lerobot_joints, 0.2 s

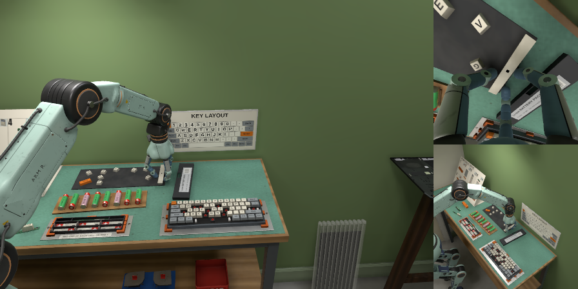R joints 17 42 71 4 57 60, 563 -178 19, -1 0 -100, 20 -98 0, 34, tips 0 -25 146, 21 12 146, -22 13 146. Torso joints 180. Base. Camera -372 -505 716, 86 11 -50, 14 -99 1
{"j1.pos": 17.0, "j2.pos": 41.6, "j3.pos": 71.0, "j4.pos": 3.8, "j5.pos": 57.5, "j6.pos": 59.7, "grip.pos": 24, "thumb_x.pos": 0.0, "thumb_y.pos": -25.3, "thumb_z.pos": 146.5, "index_x.pos": 21.1, "index_y.pos": 12.5, "index_z.pos": 146.3, "middle_x.pos": -21.5, "middle_y.pos": 12.7, "middle_z.pos": 146.5, "t1.pos": 179.5, "forward.pos": 0.0, "left.pos": 0.0, "turn_left.pos": 0.0}

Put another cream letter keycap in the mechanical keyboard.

{"j1.pos": 17.0, "j2.pos": 41.1, "j3.pos": 71.1, "j4.pos": 3.7, "j5.pos": 57.8, "j6.pos": 59.8, "grip.pos": 25, "thumb_x.pos": 0.0, "thumb_y.pos": -25.6, "thumb_z.pos": 146.6, "index_x.pos": 21.8, "index_y.pos": 13.2, "index_z.pos": 146.7, "middle_x.pos": -22.3, "middle_y.pos": 13.2, "middle_z.pos": 146.4, "t1.pos": 179.5, "forward.pos": 0.0, "left.pos": 0.0, "turn_left.pos": 0.0}
